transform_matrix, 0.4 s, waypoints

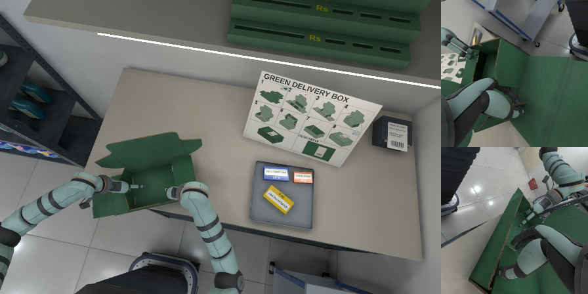R 515 -111 930, 27 -11 -96, -6 99 -13, 47, tips 12 9 105, 18 69 105, 3 68 105. L 509 126 870, 28 25 -93, -11 97 23, 34, tips 13 -33 105, 18 -42 100, 4 -117 96. Base. Camera 384 -277 1861, 34 6 -94, 19 -98 1
right matrix: -0.962 -0.061 0.268 0.515 -0.094 0.990 -0.110 -0.111 -0.258 -0.130 -0.957 0.930; gripper: 0.047; thumb: 0.012 0.009 0.105; index: 0.018 0.069 0.105; middle: 0.003 0.068 0.105
left matrix: -0.955 -0.108 0.276 0.509 -0.037 0.968 0.249 0.126 -0.294 0.228 -0.928 0.870; gripper: 0.034; thumb: 0.013 -0.033 0.105; index: 0.018 -0.042 0.100; middle: 0.004 -0.117 0.096
base: 0.000 0.000 0.000

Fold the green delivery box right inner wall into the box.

right matrix: -0.967 0.222 0.126 0.525 0.217 0.975 -0.051 -0.115 -0.134 -0.022 -0.991 0.932; gripper: 0.050; thumb: 0.015 0.006 0.105; index: 0.018 0.069 0.106; middle: 0.003 0.069 0.105
left matrix: -0.956 -0.108 0.273 0.509 -0.035 0.965 0.260 0.126 -0.292 0.239 -0.926 0.869; gripper: 0.019; thumb: 0.016 -0.046 0.099; index: 0.017 -0.029 0.091
